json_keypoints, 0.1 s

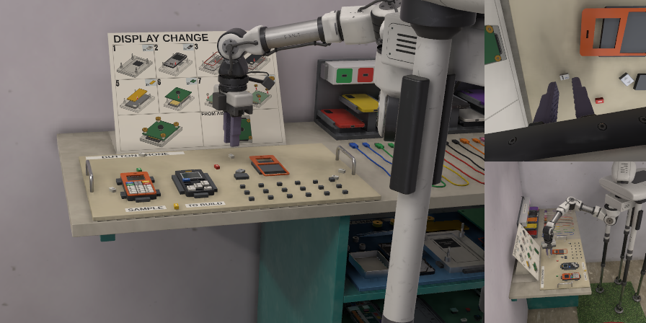R 790 -96 55, 0 0 -100, -96 27 0, 21. Base. Camera -525 1120 633, 68 -65 -33, -68 -73 3
{"arm": {"points": [790.8, -96.8, 175.3, 810.1, -102.0, 55.2, 770.5, -90.9, 55.4]}, "base": [0.0, 0.0, 0.000]}

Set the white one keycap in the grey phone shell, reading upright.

{"arm": {"points": [790.7, -96.7, 169.3, 810.1, -101.9, 49.2, 770.5, -90.9, 49.3]}}
